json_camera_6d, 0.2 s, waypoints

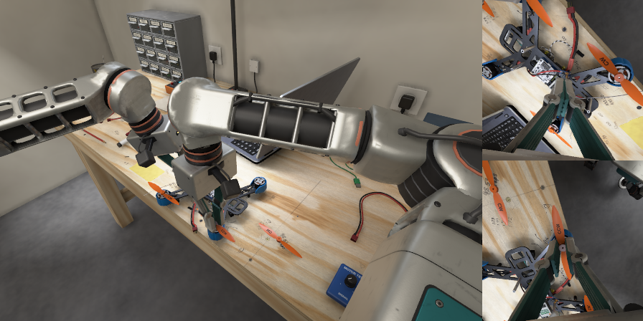R -57 129 533, 3 78 63, -70 46 -54, 11. L -127 45 628, 33 65 68, -94 13 32, 0. Camera 504, -3 -78 -63
{"right": {"position": [-0.057, 0.129, 0.533], "rotation": [0.712, 0.422, -0.562, -0.702, 0.465, -0.540], "gripper": 0.011}, "left": {"position": [-0.127, 0.045, 0.628], "rotation": [-0.123, 0.746, -0.655, -0.937, 0.131, 0.325], "gripper": 0.000}}

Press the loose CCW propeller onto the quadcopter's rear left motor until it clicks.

{"right": {"position": [-0.056, 0.126, 0.534], "rotation": [0.712, 0.432, -0.553, -0.701, 0.474, -0.533], "gripper": 0.000}, "left": {"position": [-0.125, 0.053, 0.635], "rotation": [-0.125, 0.740, -0.661, -0.939, 0.127, 0.319], "gripper": 0.000}}
